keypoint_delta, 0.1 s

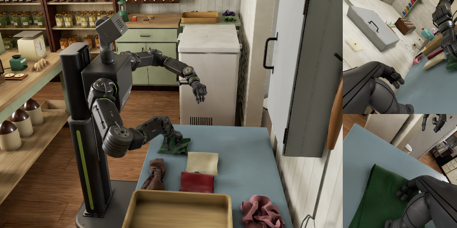R -17 901 1354, 0 100 -1, 63 0 78, 46, tips 13 10 104, 20 69 105, 6 68 105, -8 34 55, -18 33 50. L 131 789 1621, 18 82 -54, -27 57 77, 40, tips 13 -13 105, 20 -65 105, 5 -66 106, -8 -34 56, -18 -33 50. Base. Camera 1675, -1 47 88, 100 3 0

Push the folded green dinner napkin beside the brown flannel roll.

R483500490496501497502501504t500499501m499500500r500500500l500499499 L500500500t500500500i500500500m500500500r500500500l501500500 B500500500
